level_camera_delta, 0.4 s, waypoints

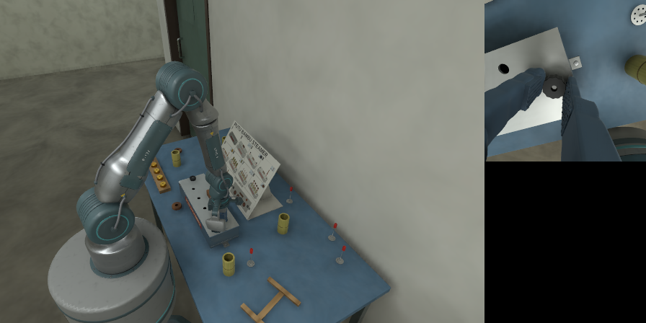R -72 918 801, 0 100 0, -12 0 -99, 28. Base. Camera 1009, 1 60 80, 100 -1 0

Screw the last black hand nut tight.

R497500499501514500472 B500500500
